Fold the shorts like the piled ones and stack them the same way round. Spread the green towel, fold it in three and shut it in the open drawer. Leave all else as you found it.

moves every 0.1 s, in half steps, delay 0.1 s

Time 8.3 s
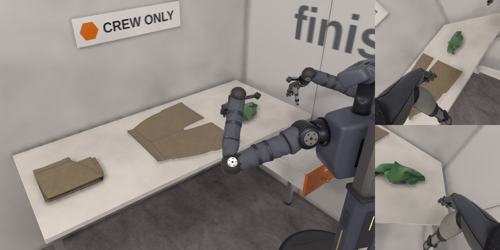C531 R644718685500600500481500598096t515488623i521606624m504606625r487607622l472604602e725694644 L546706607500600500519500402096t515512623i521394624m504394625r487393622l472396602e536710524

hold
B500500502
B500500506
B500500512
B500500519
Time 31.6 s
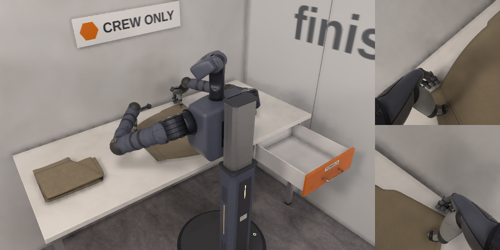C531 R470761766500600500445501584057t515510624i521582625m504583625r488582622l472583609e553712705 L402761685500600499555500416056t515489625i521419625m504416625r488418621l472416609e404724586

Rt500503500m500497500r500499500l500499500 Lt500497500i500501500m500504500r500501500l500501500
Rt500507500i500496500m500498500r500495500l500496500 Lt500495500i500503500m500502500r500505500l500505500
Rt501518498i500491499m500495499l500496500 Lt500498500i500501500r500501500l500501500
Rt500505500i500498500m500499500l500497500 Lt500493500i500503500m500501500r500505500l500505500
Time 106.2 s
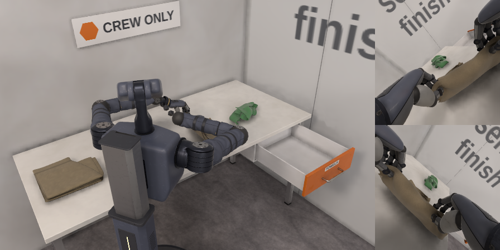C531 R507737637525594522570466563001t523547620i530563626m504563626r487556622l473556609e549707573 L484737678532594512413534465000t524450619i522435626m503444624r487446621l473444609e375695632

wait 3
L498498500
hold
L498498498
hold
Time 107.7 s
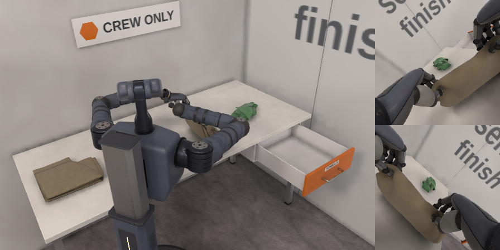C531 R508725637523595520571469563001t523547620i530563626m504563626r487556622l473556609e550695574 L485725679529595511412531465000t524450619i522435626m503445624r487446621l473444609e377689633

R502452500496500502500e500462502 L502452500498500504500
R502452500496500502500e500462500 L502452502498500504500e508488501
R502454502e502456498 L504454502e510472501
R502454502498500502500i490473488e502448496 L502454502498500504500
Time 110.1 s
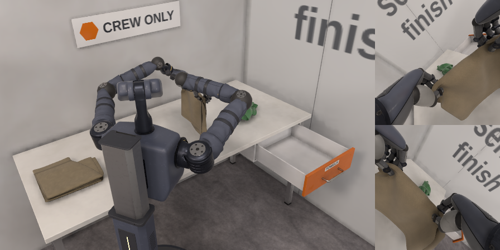C531 R510692638515598513573480565000t521548620i519565627m504560625r487554622l473556609e550659569 L486692679520598508409521464000t524450619i522435626m503445624r487446621l473444609e387671633

hold
hold
hold
hold
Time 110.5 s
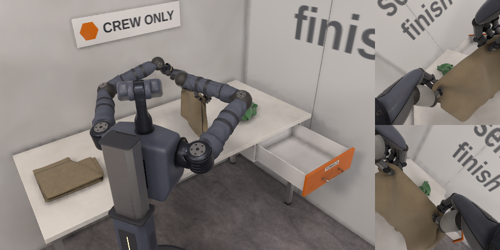C531 R510692638515598513573480565000t521548620i519565627m504560625r487554622l473556609e550659569 L486692679520598508409521464000t524450619i522435626m503445624r487446621l473444609e387671633

hold
hold
hold
hold
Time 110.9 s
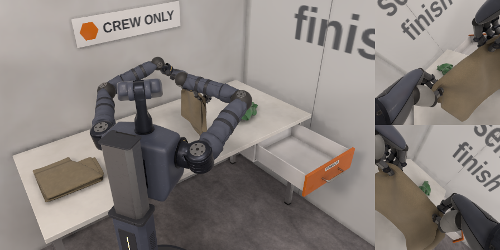C531 R510692638515598513573480565000t521548620i519565627m504560625r487554622l473556609e550659569 L486692679520598508409521464000t524450619i522435626m503445624r487446621l473444609e387671633

hold
hold
hold
hold
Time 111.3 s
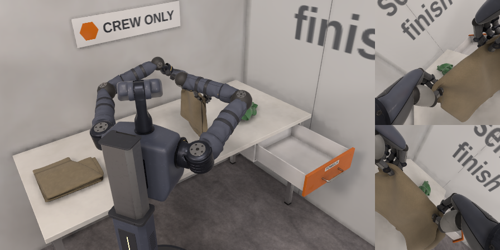C531 R509692638515598513573480565000t521548620i519565627m504560625r487554622l473556609e550659569 L486692679520598508409521464000t524450619i522435626m503445624r487446621l473444609e387671633

hold
hold
hold
hold
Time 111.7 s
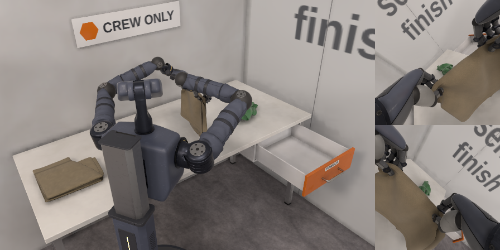C531 R509692638515598513573480565000t521548620i519565627m504560625r487554622l473556609e550659569 L486692679520598508409521464000t524450619i522435626m503445624r487446621l473444609e387671633

hold
hold
hold
hold
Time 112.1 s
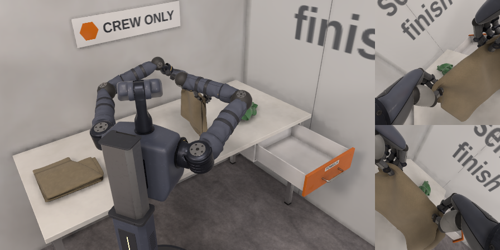C531 R509692638515598514573480565000t521548620i519565627m504560625r487554622l473556609e550659569 L486692679520598508409521464000t524450619i522435626m503445624r487446621l473444609e387671633

hold
hold
hold
hold
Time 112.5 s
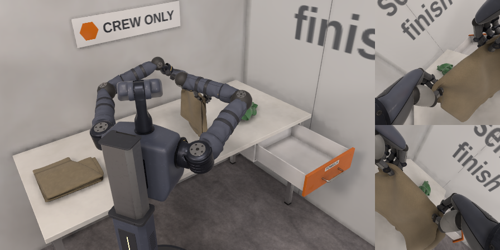C531 R509692638515598513573480565000t521548620i519565627m504560625r487554622l473556609e550659569 L486692679520598508409521464000t524450619i522435626m503445624r487446621l473444609e387671633

hold
hold
hold
hold
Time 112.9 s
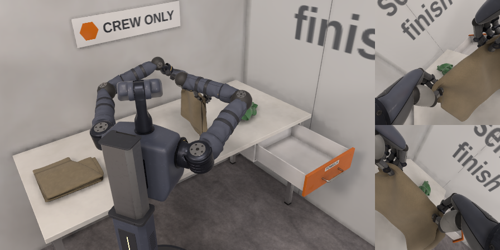C531 R509692638515598514573480565000t521548620i519565627m504560625r487554622l473556609e550659569 L486692679520598508409521464000t524450619i522435626m503445624r487446621l473444609e387671633

R500490498e500490500 L500488498e500492500
R500474498e500474500 L500472498e500476500
R500458498e500460500 L500460498e500462500
R500456498e500456500 L498456498e500458500
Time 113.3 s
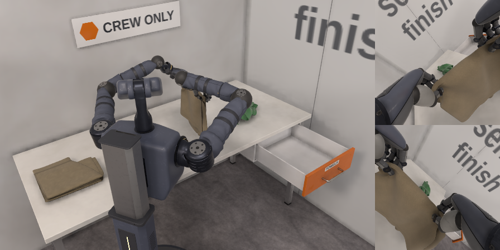C531 R510689638515598513573480565000t521548620i519565627m504560625r487554622l473556609e550657569 L486689679520598508409521464000t524450619i522435626m503445624r487446621l473444609e387669633

R500464498e500464500 L498464498e500464500
R500480500e500480500 L500480500e500478500
hold
hold
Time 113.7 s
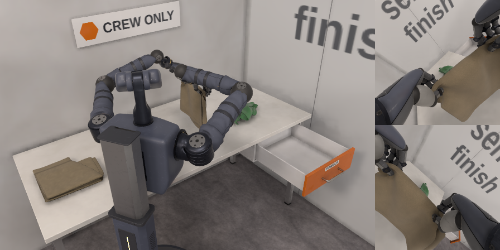C531 R509682638515598514573480565000t521548620i519565627m504560625r487554622l473556609e550649569 L486682679520598508409521464000t524450619i522435626m503445624r487446621l473444609e386661633

hold
hold
hold
hold
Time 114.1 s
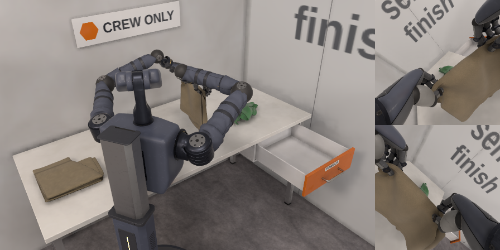C531 R510682638515598513573480565000t521548620i519565627m504560625r487554622l473556609e550649569 L486682679520598508409521464000t524450619i522435626m503445624r487446621l473444609e387661633

B499500503
B498500509
B496500518
B494500526
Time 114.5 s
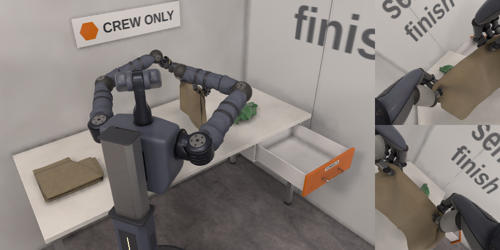C531 R508682639515598514572480566000t521548620i519565627m504560625r487554622l473556609e549649570 L484682680519598508410521463000t524450619i522435626m503445624r487446621l473444609e385661632

R494496499 L494496499 B491500534
L494496499 B489500542
B488499550
B486499556
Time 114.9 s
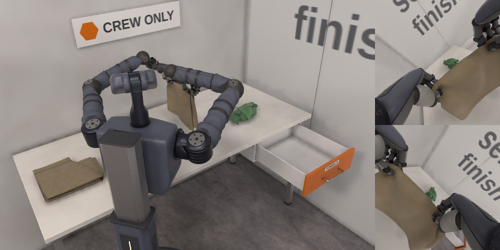C531 R491682641513598515564480574000t522548620i519565627m504560625r487554622l473556609e541649577 L463682679518598510414521453000t524450619i522435626m503445624r487446621l473444609e372661623

B484499561
R498498498 L498498498 B483499566
L498498496500498500500 B482499572
B481499575
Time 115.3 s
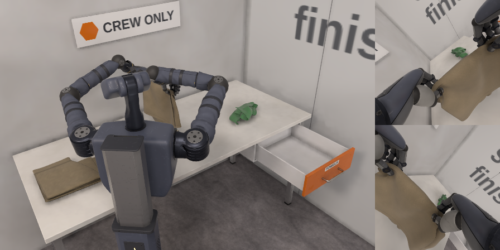C531 R463682642510598518549480585000t522548620i519565627m504560625r487554622l473556609e526649587 L428682673516598513425521437000t524450619i522435626m503445624r487446621l473444609e351661601

B481498578
B480498580
B480498581
B479498580
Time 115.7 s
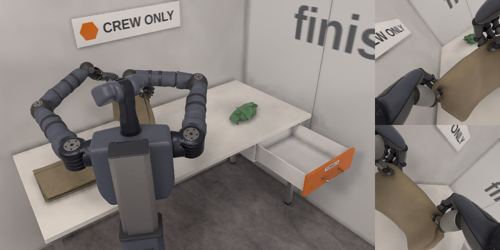C531 R429682635506598519527480594000t523549620i519565627m504559625r487554622l473556609e503649597 L387682657512598517443521420000t524450619i522435626m503445624r487446621l473444609e330661568

R502498498 B479498580
B480498578
B481498576
Lt498472482 B482498572
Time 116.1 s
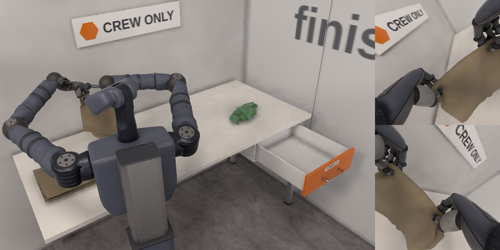C531 R398682619501598520503480598000t524549620i519565627m504559625r487554622l473556609e479649601 L352682630508598519464521409000t524450619i522435626m503445624r487446621l473444609e318661530

B483498568
B484499563
Li497531487m501508496l500501500 B485499557
Rl500499500 B487499552
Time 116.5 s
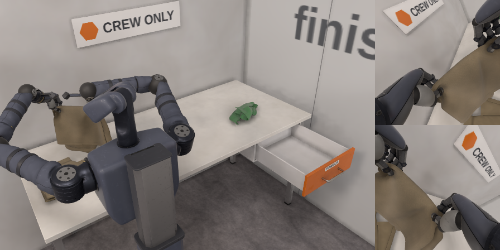C531 R377682602497598520485480597000t524549620i519565626m504559624r487554622l473556609e457649599 L330682605504598521482521404000t524450619i522435626m503445624r487446621l473444609e315661496

R504500502 L502498502 B489499546
Li496532487 B491499538
B493499530
L502498504 B495499521
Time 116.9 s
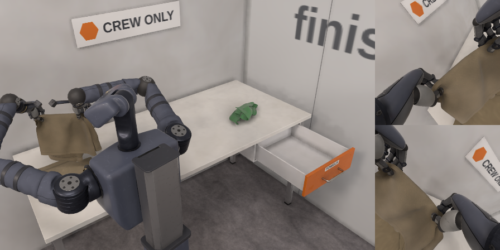C531 R363682586494598520470480593000t524549620i518565626m504558624r487554622l473555609e444649595 L316682582501598521496521402000t524450620i523435627m503445624r487446621l472445609e317661474

Lt498471481m501508496r500501500 B497499513
R502498504 L504500503500502500500
L502500502
Ll500501500
